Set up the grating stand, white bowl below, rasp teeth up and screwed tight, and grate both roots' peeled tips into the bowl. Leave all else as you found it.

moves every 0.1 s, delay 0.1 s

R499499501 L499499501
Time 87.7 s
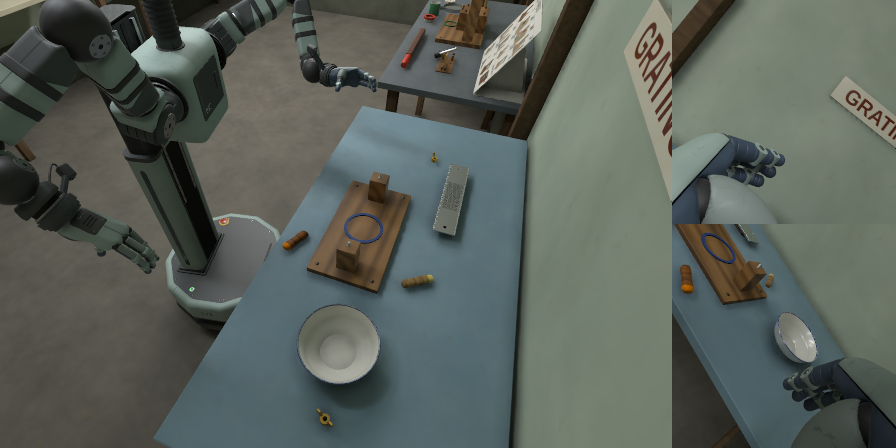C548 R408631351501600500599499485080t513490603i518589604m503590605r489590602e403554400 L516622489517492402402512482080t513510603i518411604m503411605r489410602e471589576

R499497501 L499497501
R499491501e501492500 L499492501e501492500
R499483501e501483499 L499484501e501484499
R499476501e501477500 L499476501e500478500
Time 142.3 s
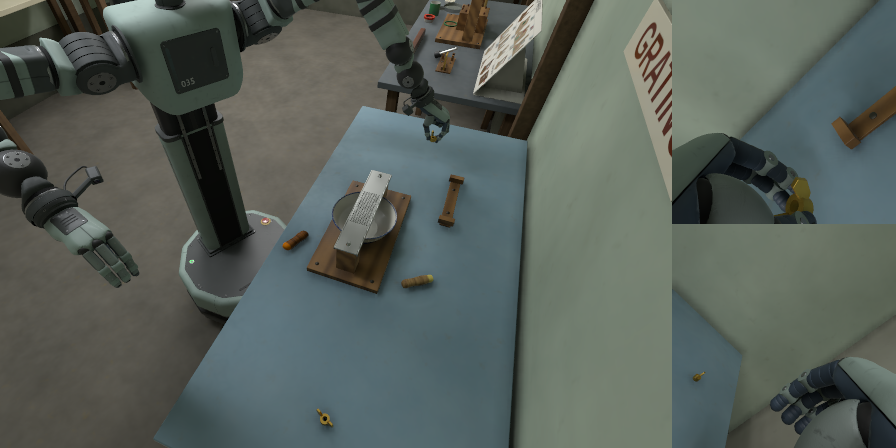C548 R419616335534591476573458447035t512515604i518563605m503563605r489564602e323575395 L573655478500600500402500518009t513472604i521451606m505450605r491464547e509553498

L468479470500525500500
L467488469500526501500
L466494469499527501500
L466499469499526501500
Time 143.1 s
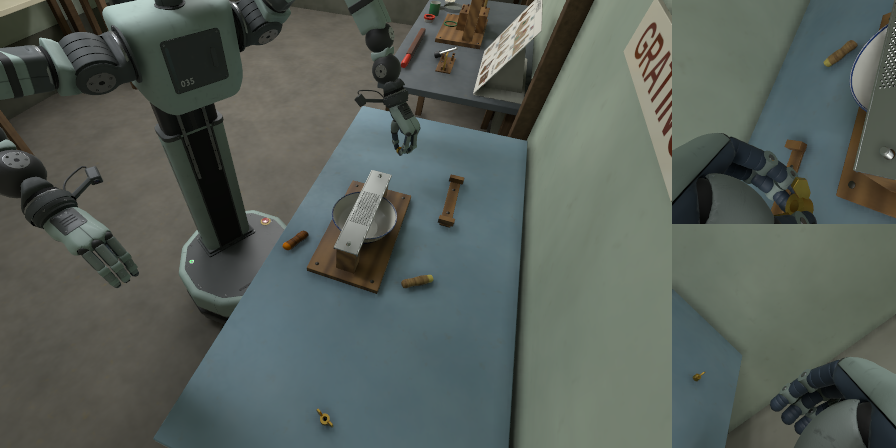C548 R419616335534591476574458447035t512515604i518563605m503563605r489564602e323575395 L544648451500600500441500581009t513472604i521451606m505450605r491464547e500542496

L466504470499525501500
L478502480500517500500
L491500492
hold
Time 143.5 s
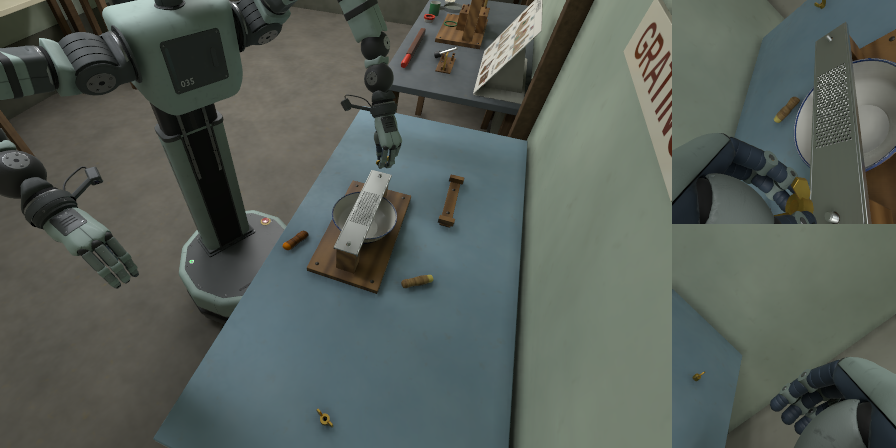C548 R419617335534591476573458447035t512515604i518563605m503563605r489564602e323575395 L533649440500600500468500595009t513472604i521451606m505450605r491464547e499543492

L500500502499500501500t500484494
hold
hold
hold
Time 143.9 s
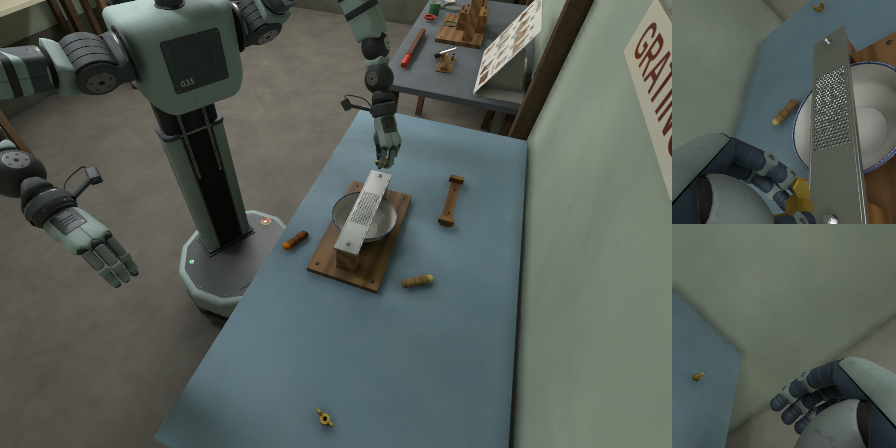C548 R419616335534591476573458447035t512515604i518563605m503563605r489564602e323575395 L533649440499600499468500595009t513472604i521451606m505450605r491464547e499544492

hold
L500499502
hold
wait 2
L500506502499500500500
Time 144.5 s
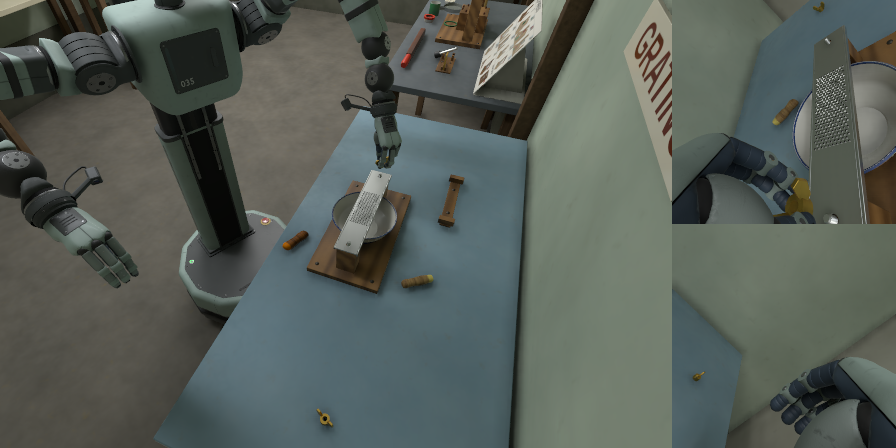C548 R419616335534591476573458447035t512515604i518563605m503563605r489564602e323575395 L533649440499600499468500595009t512472604i521451606m505450605r491464547e499544492

L501512502498501499500
L501514502
L500511501
L500506501
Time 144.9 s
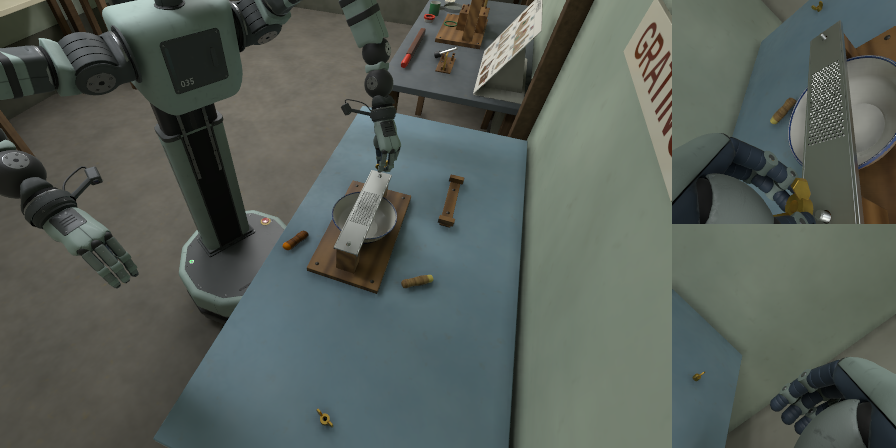C548 R419616335534591476573458447035t512515604i518563605m503563605r489564602e323575395 L533653440499600498469502595009t512472604i521451606m505450605r491464547e502547492

hold
hold
hold
hold
L500502501
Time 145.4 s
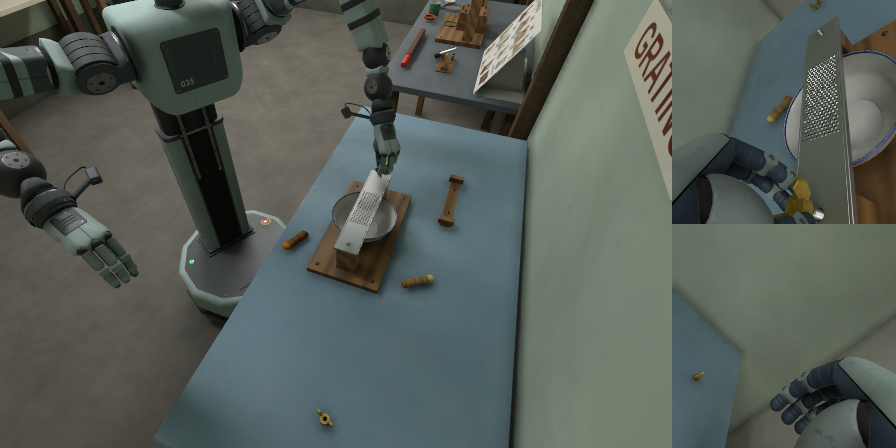C548 R419616335534591476573458447035t512515604i518563605m503563605r489564602e323575395 L533654440500600498469502595009t512472604i521451606m505450605r491464547e503548491

L500504501499499500500
L500504501
L499503501
L499503501
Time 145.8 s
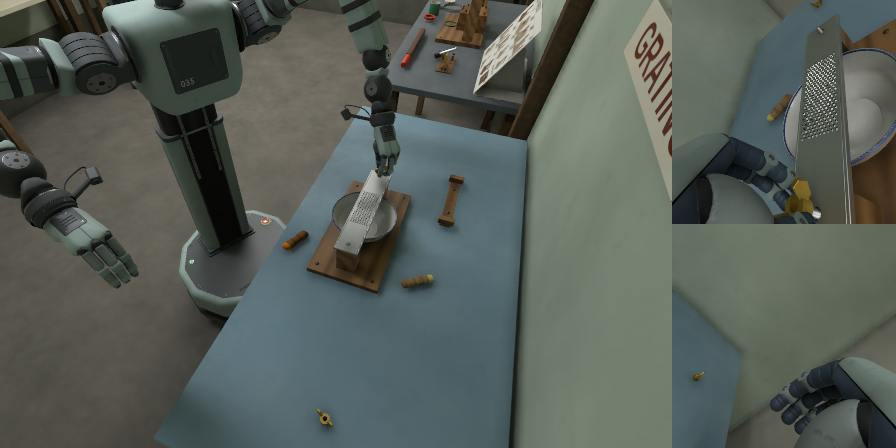C548 R419616335534591476573458447035t512515604i518563605m503563605r489564602e323575395 L533656440500600497468503595009t512472604i521451606m505450605r491464547e503549491

L500504502
L500504502
L500504501
hold
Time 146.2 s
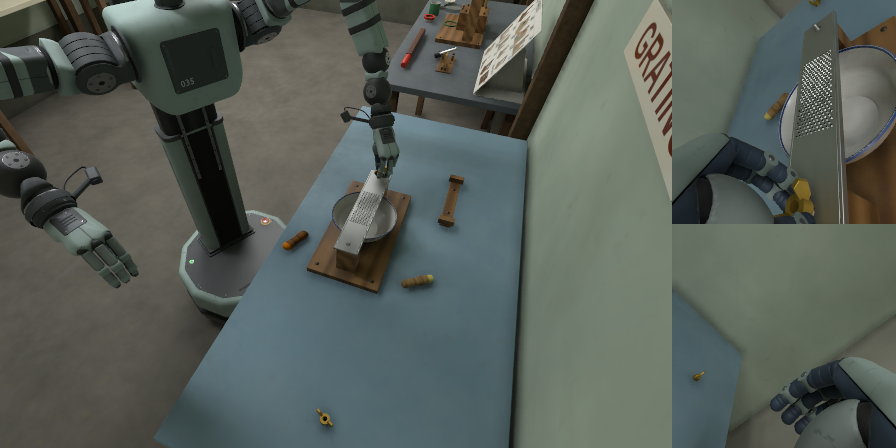C548 R419616335534591476573458447035t512515604i518563605m503563605r489564602e323575395 L533657440500600497468503595009t512472604i521451606m505450605r491464547e504550490

L500500501
hold
hold
hold
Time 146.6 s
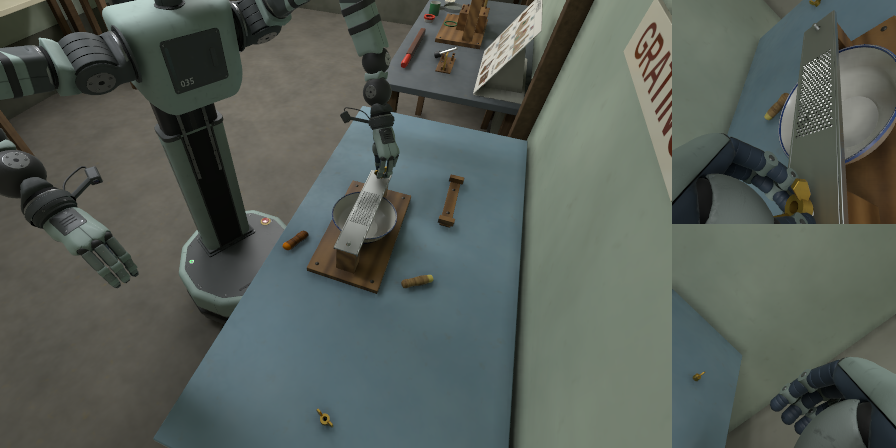C548 R419616335534591476573458447035t512515604i518563605m503563605r489564602e323575395 L533658440500600497468503595009t512473604i521452605m505450605r491464547e504550490

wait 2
Lt502484495
Lt501492498i499504499m500504499
Lt499500500i500499500m500500501
Lt500501500m500499500
Li500499500
Lt500500499i500499500m500499500
Lt500501500i500498500m500498500
Lt500505500i500494500m500494500r500500501
Lt500506500i499491499m500493499r500501504
Lt500504500i499494500m500496500
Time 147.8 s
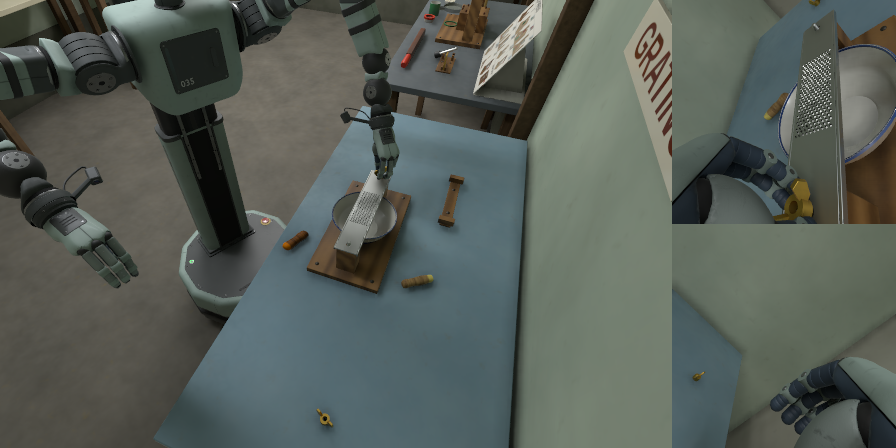C548 R419616335534591476573458447035t512515604i518563605m503563605r489564602e323575395 L533658440500600497468503595016t512476604i521448606m505447605r491464547e504550490

Lt500501500r500501505
Lr500501504
Lr500501504
L500494501t501501500i500499500m500498500
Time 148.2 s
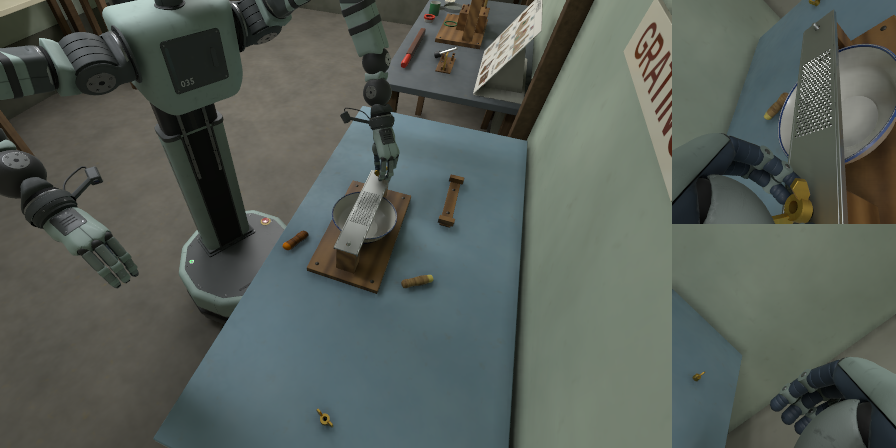C548 R419616335534591476573458447035t512515604i518563605m503563605r489564602e323575395 L533658440500600497468503595024t512480604i520442606m505443605r491466553e504550490

L501485502
L500482502499495499500
L499486502497487498500
L499490501496480496500
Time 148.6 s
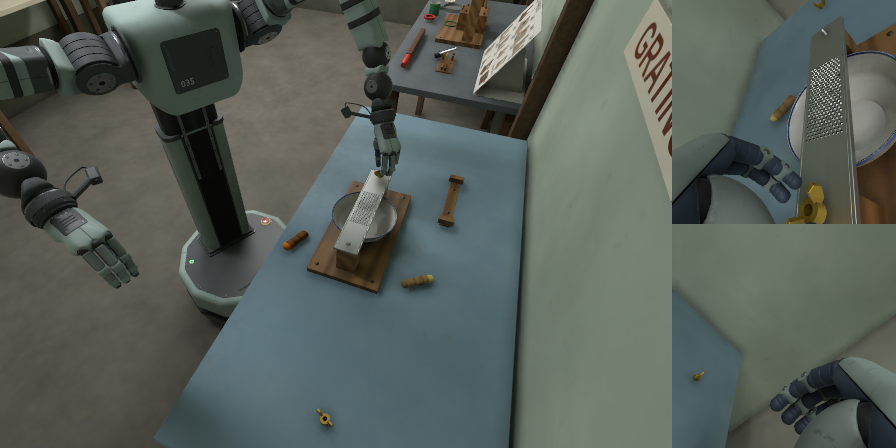C548 R419616335534591476573458447035t512515604i518563605m503563605r489564602e323575395 L533653440500600496466504594027t513480604i520441606m505441605r491466555e502547492

L499493501496477495500
L499494501496475495500
L499494501496475495500
L499494501496475495500
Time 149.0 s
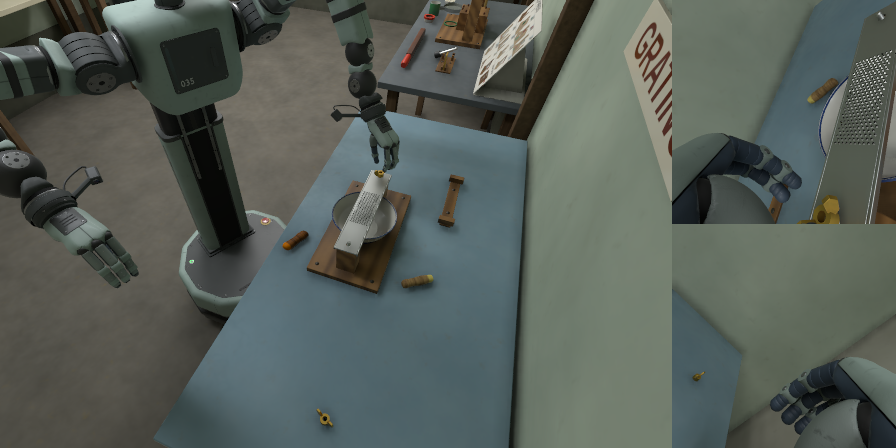C548 R419616335534591476573458447035t512515604i518563605m503563605r489564602e323575395 L533650440508599492438511578027t513481604i520441606m505441605r491466555e495542488

L499494501495475495500
L499494501495475494500
L499494501496475494500
L500495501497481496500
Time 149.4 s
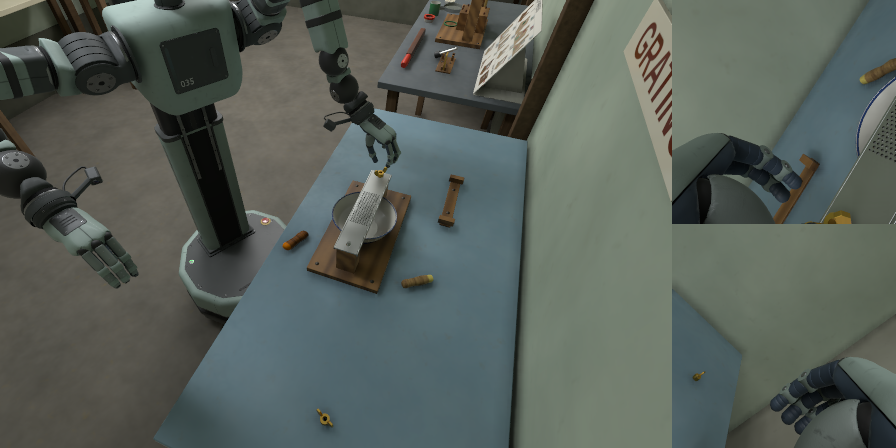C548 R418616335534591476573458447035t512515604i518563605m503563605r489564602e323575395 L533647440519598490416521550027t513481604i520441606m505441605r491466555e483542476

L501497502498490498500
L501499503
hold
hold
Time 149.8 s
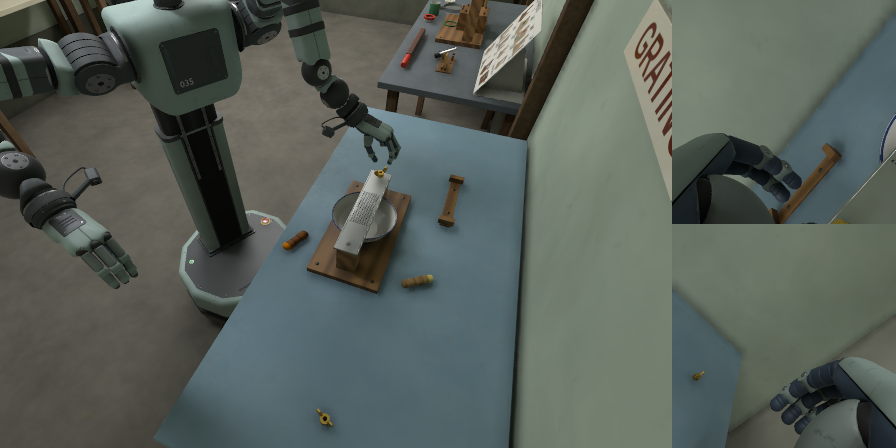C548 R418617335534591476573458447035t512515604i518563605m503563605r489564602e323575395 L533646440524597491410526534027t513481604i520441606m505441605r491466555e477543470

Lt505497500i500496500m500499500
Lt526485497i501478499m500490502r500501507
Lt541469486i502459492m500462501r499491531
Lt539454472i502451482m499447493r496455545
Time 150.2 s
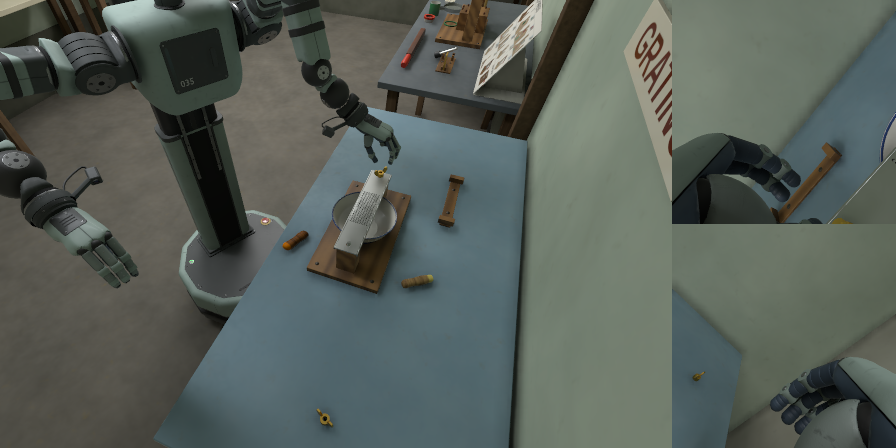C548 R418616335534591476573458447035t512515604i518563605m503563605r489564602e323575395 L533646440524597491410525534028t520477605i520435606m505439606r491467556e477543470

Lt516448463i501462481m499448483r494418524
Lt492457467i500478484r495419497
Lt489476482i500493494m499485489r498457487
Lt494493494i499501501m499494494
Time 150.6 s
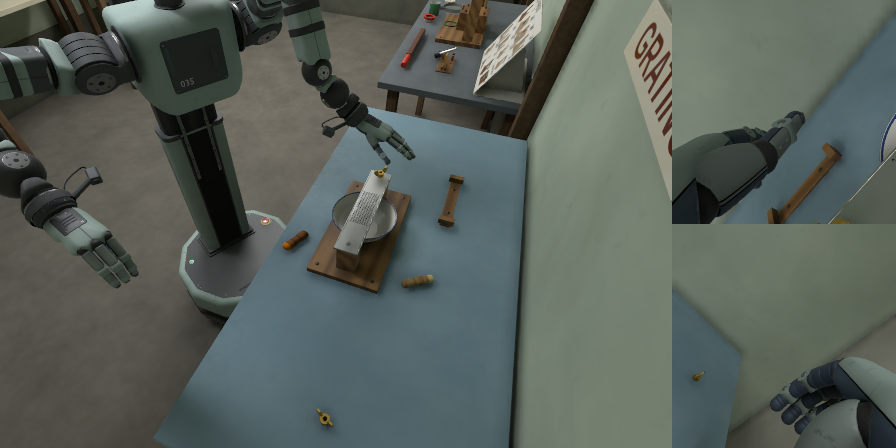C548 R419616335534591476573458447035t512515604i518563605m503563605r489564602e323575395 L533646440524597491410525534028t557423569i522384587m504381595r486396596e477543470

Lt498506505i494518513m499517510r500505504
Lt494519511i492546520m499562511r502543512
Lt484531510i494565515m501584483r505575492
Lt474538501i498552505m502565464r505572466
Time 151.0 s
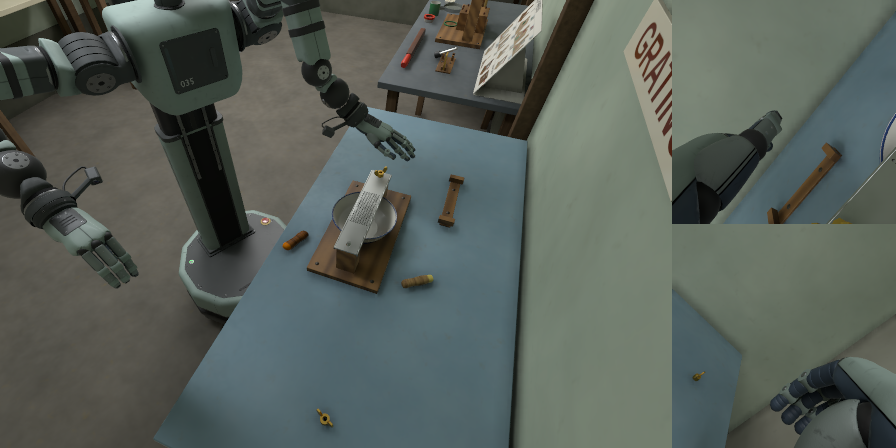C548 R419617335534591476573458447035t512515604i518563605m503563605r489564602e323575395 L533646440524597491410525534008t548421569i517403601m503397602r486395595e477543470

Lt476531495i500528498m502530462r500541457
Lt484519495i500507499m501506481r500511474
Lt493509498i500503499m501502492
Lt495502497i500503499r501500495
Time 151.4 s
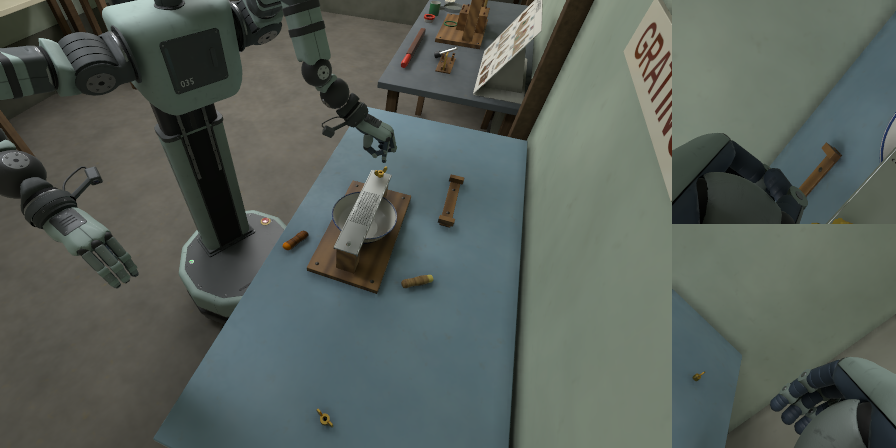C548 R419616335534591476573458447035t512515604i518563605m503563605r489564602e323575395 L533646440524597491410525534000t523459571i514456606m505463566r491466560e477543470

L499505509t498502498i500504499
L498514520t498502498
L498518521
L499515512
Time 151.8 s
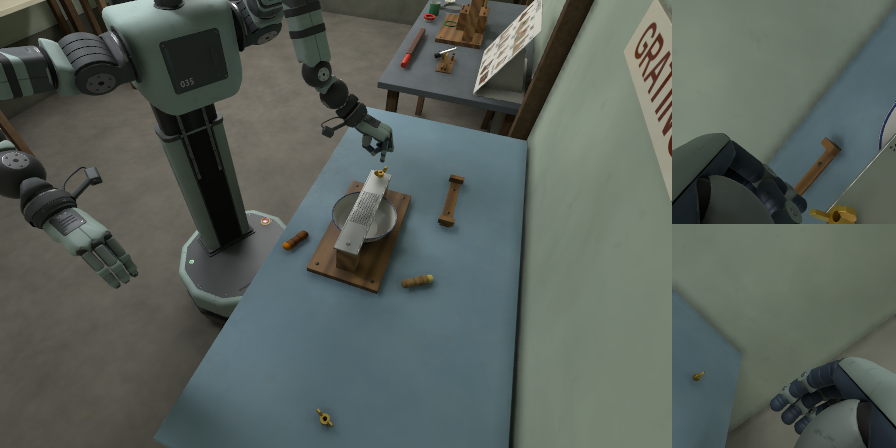C548 R418617335534591476573458447035t512515604i518563605m503563605r489564602e323575395 L532649444524597491410525534000t519462568i514459605m506464562r492466556e479545470

L500512504
L500511501
L500508501
L499504501
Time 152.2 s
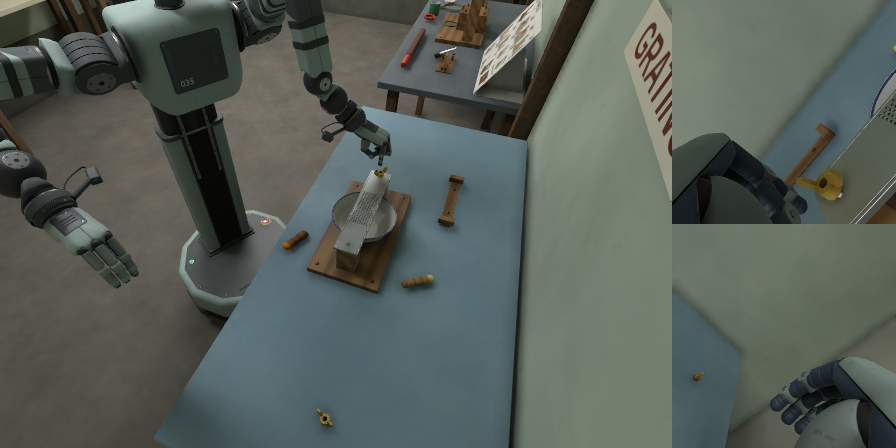C548 R419616335534591476573458447035t512515604i518563605m503563605r489564602e323575395 L532655446524597491410525534000t518463568i514460605m506464562r492466555e481549467

hold
hold
L502500501
L509499495500500499500
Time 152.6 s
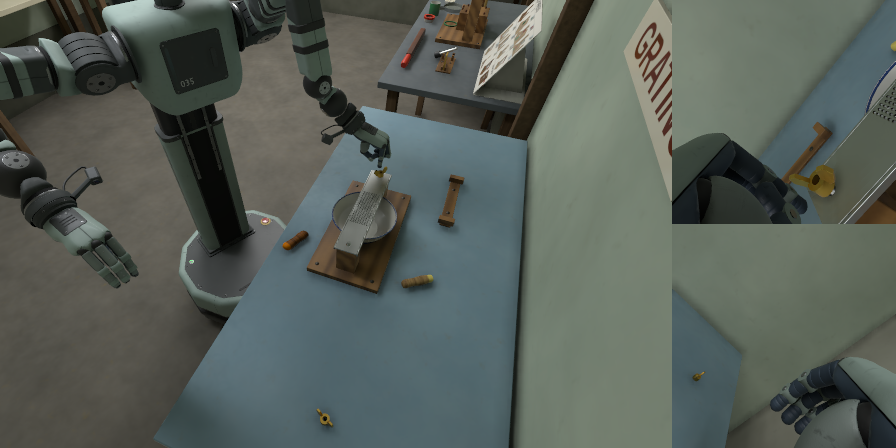C548 R419616335534591476573458447035t512515604i518563605m503563605r489564602e323575395 L532656446524597491410526534000t518463568i514460605m506464562r492466555e481550466

L515499489
L510500482
L501500479
L489500481
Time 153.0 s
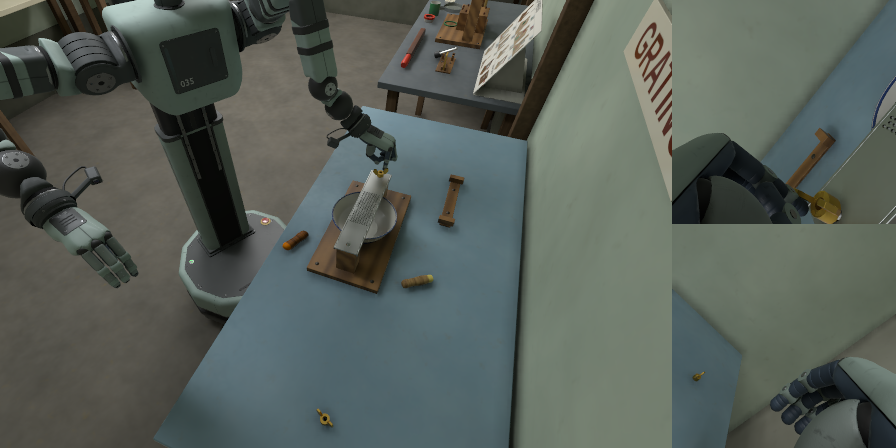C548 R419616335534591476573458447035t512515604i518563605m503563605r489564602e323575395 L536656442525597491410526534000t518463568i515462604m506464562r492466555e482551466

L480500487i500498501
L477500501
L480499513e498498500
L489499521i500503499e511497508
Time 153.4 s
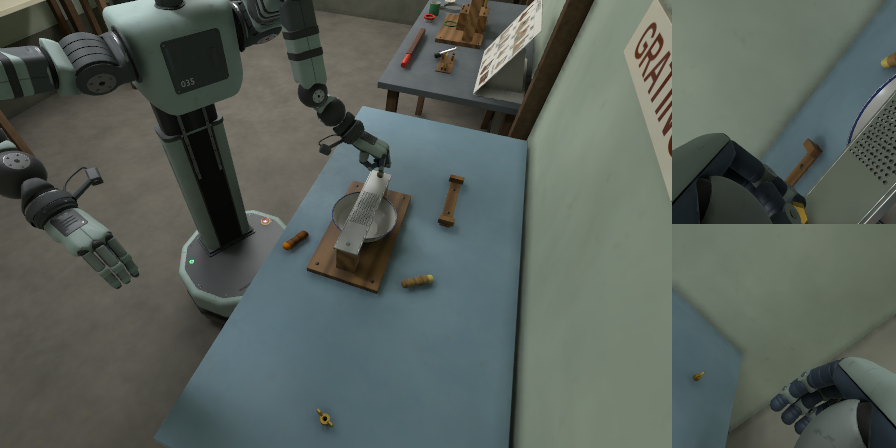C548 R419617334534591476574458447035t512515604i518563605m503563605r489564602e323575395 L530656437525596491410526534000t518463568i514457606m506464562r492466555e477552463

L501500525i500504499e517498512
L514501520e518499512
L522500511i500502499
L522500498
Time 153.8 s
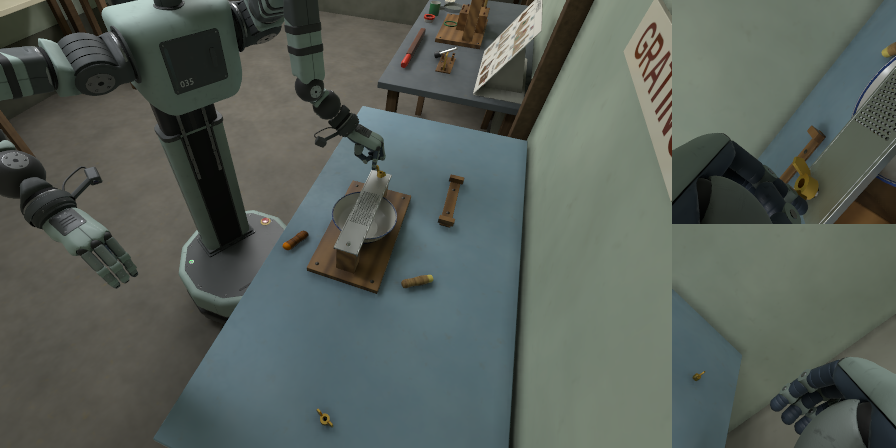C548 R418616335534591476573458447035t512515604i518563605m503563605r489564602e323575395 L529656445525596491410526534000t518463568i515461604m506464562r492466555e483551467

L518500488
L507500480
L496500477i499496502
L485500483i499495502
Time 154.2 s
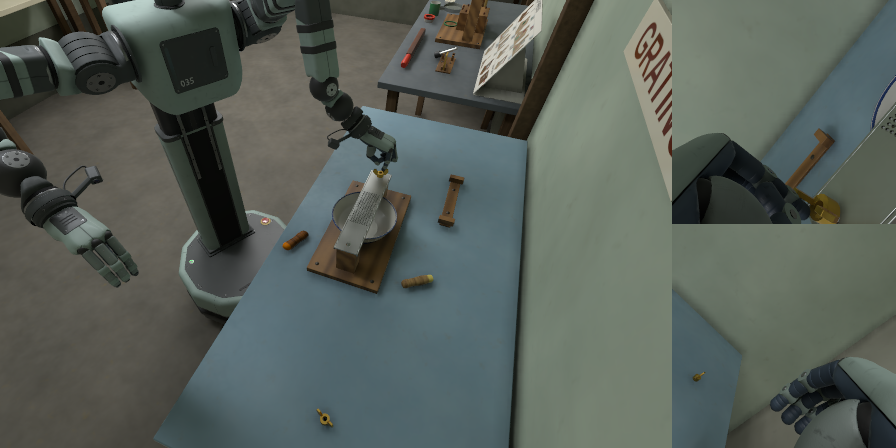C548 R419616335534591475573458447035t512515604i518563605m503563605r489564602e323575395 L536656441525597491410526534000t518463568i516466602m506464562r492466555e486552468

L477500491i499495502
L477501505i499498501
L482500516i499498501
L494499523i500499500
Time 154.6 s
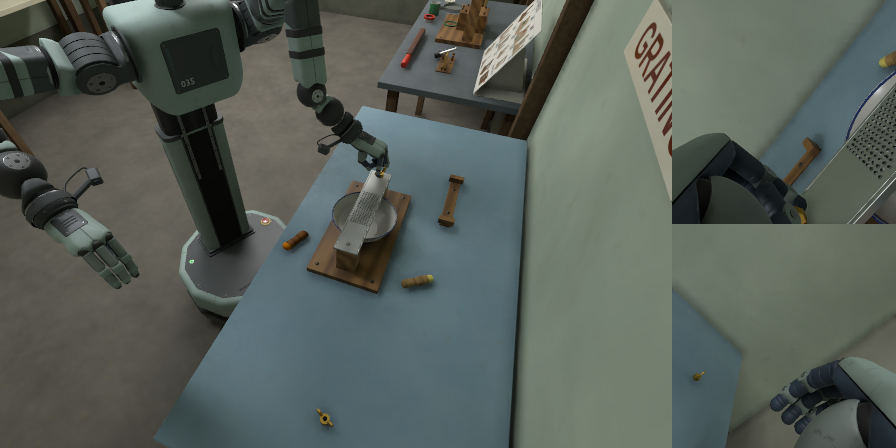C548 R419617334534591476574458447035t512515604i518563605m503563605r489564602e323575395 L529656438525596491410526534000t518463568i514458605m506464562r492466555e481552465

L507500524i500501500
L518500516i500502499
L524500506500500500500
L521500492i500499500
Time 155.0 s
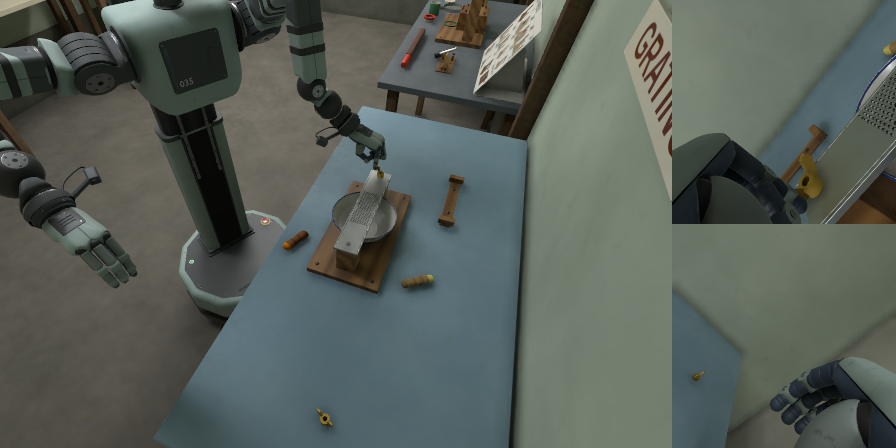C548 R418616335534591476573458447035t512515604i518563605m503563605r489564602e323575395 L530656445525596491410526534000t518463568i514460605m506464562r492466555e484551467

L513499483i499498501
L501499479i499495502
L490500479
L481500487
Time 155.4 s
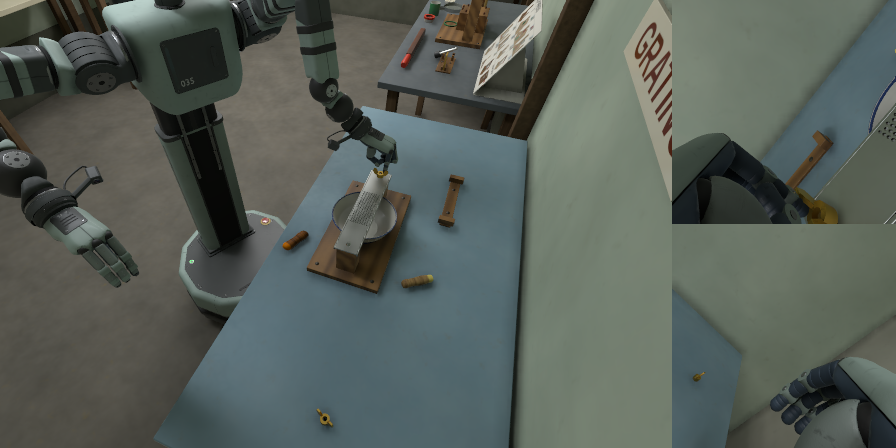C548 R419616335534591476574458447035t512515604i518563605m503563605r489564602e323575395 L536656440525597491410526534000t518463568i515462604m506464562r492466555e486552468

L477500499i500499500
L480500512i500502500
L487500521i500502499
L499500523i500503499
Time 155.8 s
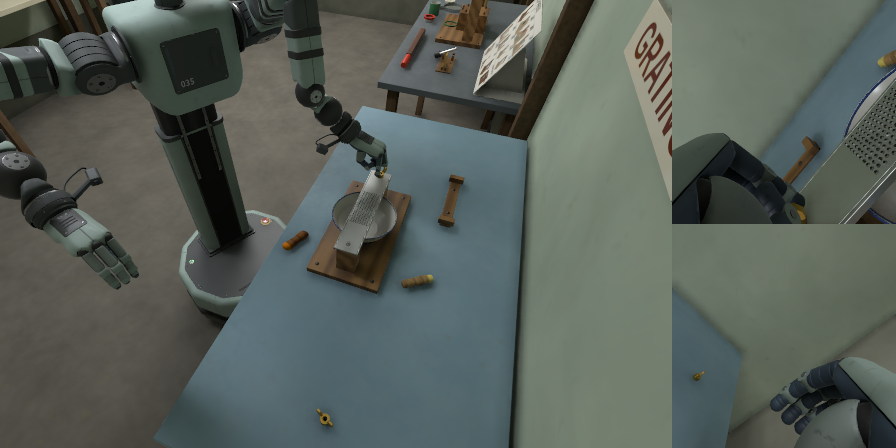C548 R419617334534591476573458447035t512515604i518563605m503563605r489564602e323575395 L529656438525596491410527534000t518463567i514455606m506464562r492466555e481552465

L511500521i500502499
L521500512i500502499
L524500501i500502499
L518500488
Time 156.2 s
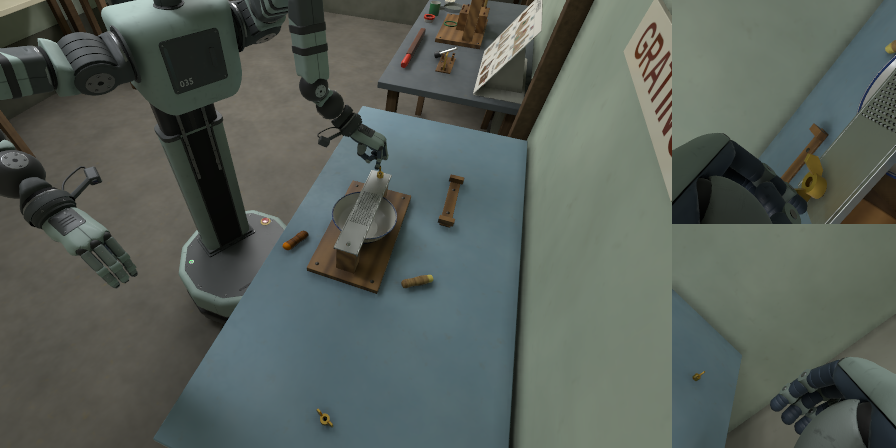C548 R418616335534591476573458447035t512515604i518563605m503563605r489564602e323575395 L532656445525596491410526534000t518463567i515461604m506464562r492466555e485551468

L508500480i499498501
L495500479i499497502
L485500482
L478500493
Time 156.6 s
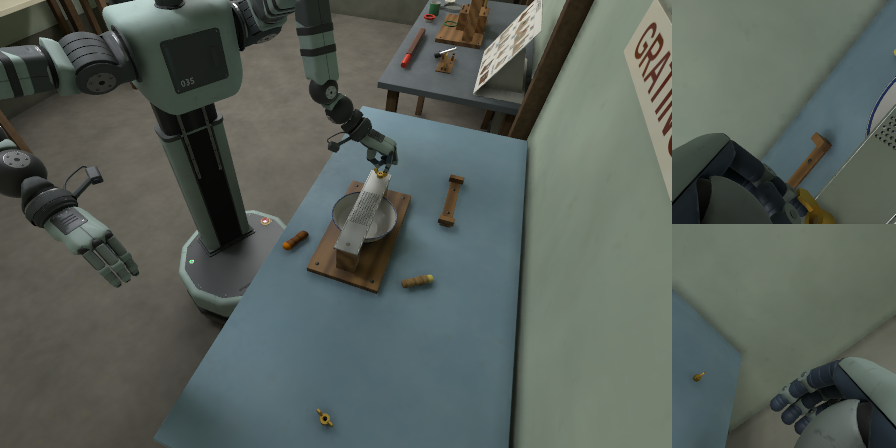C548 R419616335534591476574458447035t512515604i518563605m503563605r489564602e323575395 L536657439525596491410526534000t518463567i515461604m506464562r492466555e486552467

L476500505i500502499
L482500516
L492500523i501504499
L506500523i500502499
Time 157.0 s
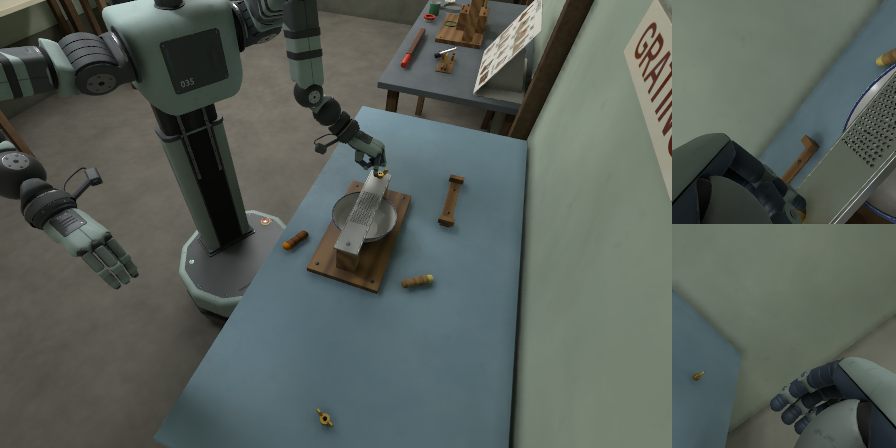C548 R418617334534591476573458447035t512515604i518563605m503563605r489564602e323575395 L528657439525596491410526534000t518463567i514459605m506464562r492466555e481552464

L517500517e511499508
L522500505e509501506
L522500494i500499501
L514500492
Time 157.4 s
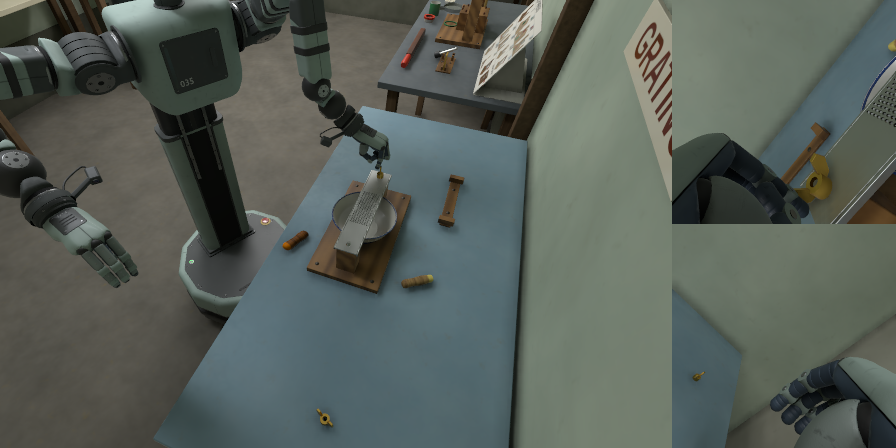C548 R419616335534591475573458447035t512515604i518563605m503563605r489564602e323575395 L533657445525596491410526534000t518463567i515464603m506464562r492466555e485551467

Li499497502
Li499495502
Li498491503
L502499498i498491503
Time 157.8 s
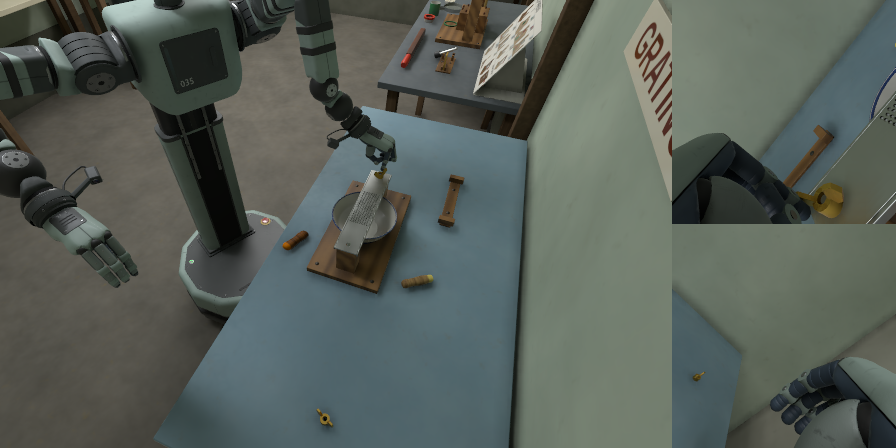C548 R418616335534591476573458447035t512515604i518563605m503563605r489564602e323575395 L536657444525597491410526534000t518464568i515466602m506464562r492466555e486552468

L502499496i498490503
L502500495i498489503
L502500494499503500500
L502499493499506500500i498488503
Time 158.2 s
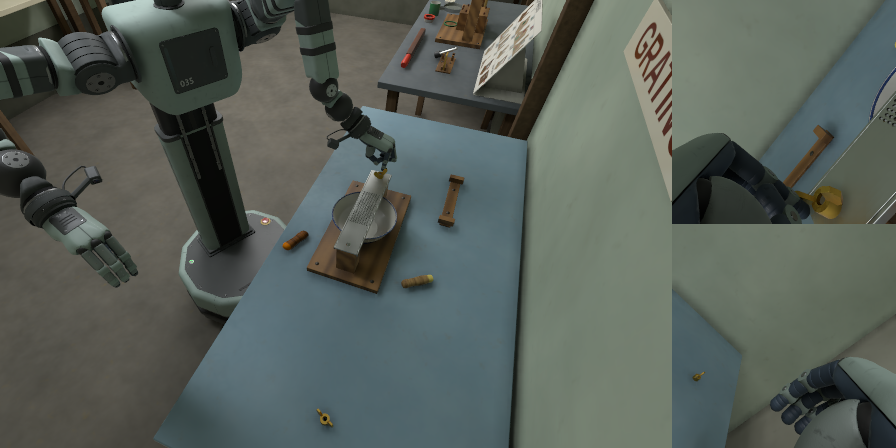C548 R418616335534591476573458447035t512515604i518563605m503563605r489564602e323575395 L536657444525597491410526534000t518464568i515465603m506464562r492466555e486552468

L503500492499509500500
L502500492499511500500i498488504
L502500491499511500500i497487504
L501501500500496500500
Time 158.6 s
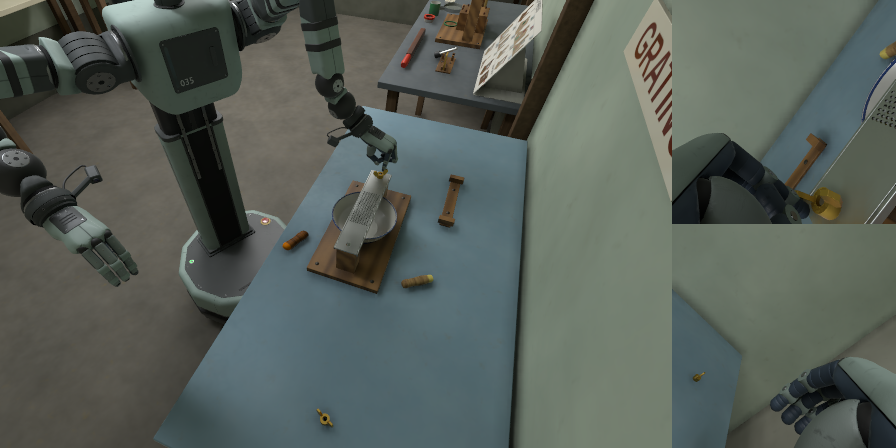C548 R418616335534591475573458447035t512515604i518563605m503563605r489564602e323575395 L536657443523597489414526544000t518464568i515464603m506464562r492466555e489551471

Li497487504
Li497487504
Li498488503
hold
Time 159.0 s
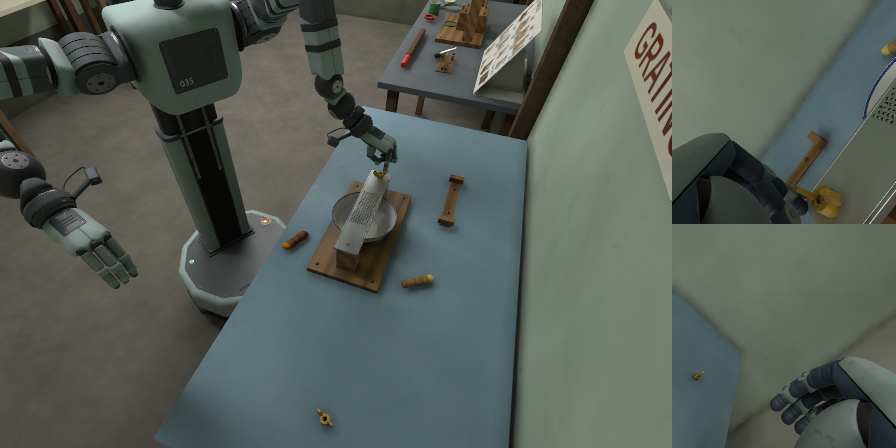C548 R418617335534591476573458447035t512515604i518563605m503563605r489564602e323575395 L536657444524597490413526542000t518463567i515461604m506464562r492466555e488551470

hold
L499500498499491500500
L497499498498481500500
L497499497498475500500
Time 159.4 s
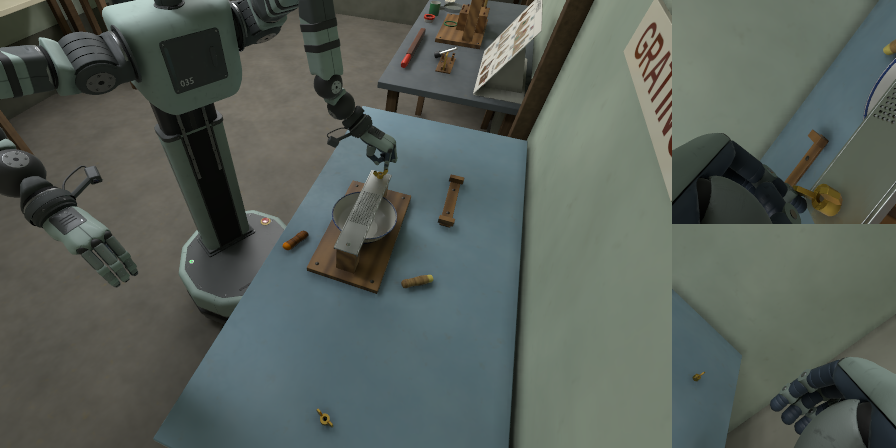C548 R418616335534591475573458447035t512515604i518563605m503563605r489564602e323575395 L536657444524597491411526538000t518463567i514458605m506464562r492466555e487552469

L499499497499473500500i499494501
L500499498500473500500
L500499499500475500500
L499499499500484499500i499496501
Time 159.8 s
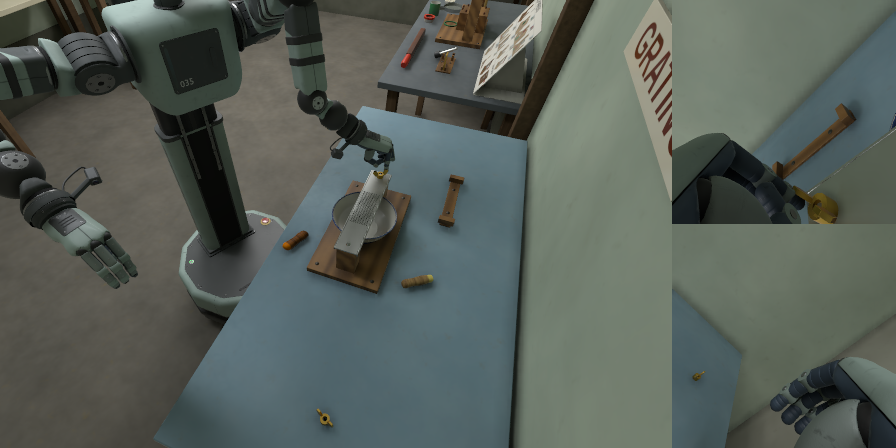C548 R418617335534591476573458447035t512515604i518563605m503563605r489564602e323575395 L535657443525597499403525503000t518463567i514455606m506464562r492466555e481556462

Li499497501
hold
Li500501500
hold
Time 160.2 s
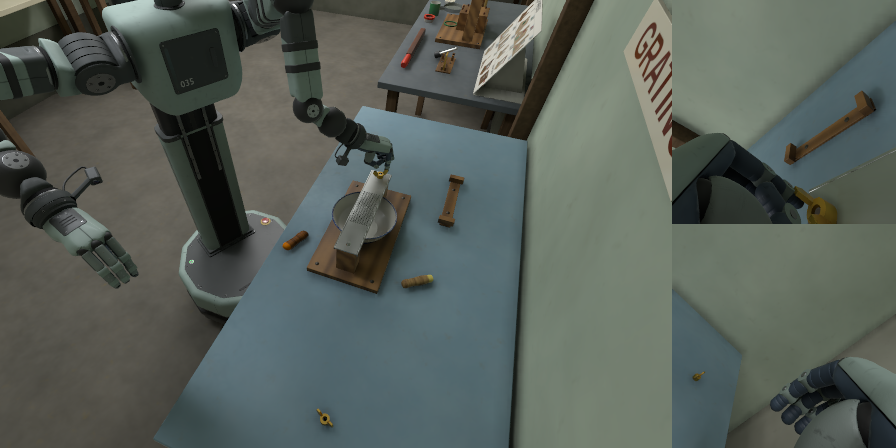C548 R418616335534591476573458447035t512515604i518563605m503563605r489564602e323575395 L535657443526597503404526489000t518463567i513454606m506464562r492466555e479558460

L502500499499499501500i500502499
L502500497i500503499
L502500495i500501500
L501500494500501500500i500501500
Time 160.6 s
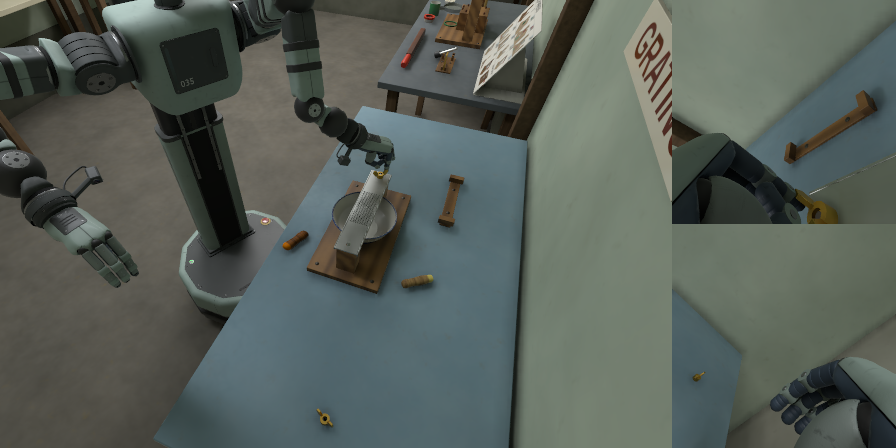C548 R419616335534591476574458447035t512515604i518563605m503563605r489564602e323575395 L536657443525597503404525488000t518463567i514457605m506464562r492466555e480558460

L501500492500505500500i500501500
L501500491500509500500i500502499
L501500491499511500500
L501500494499511500500
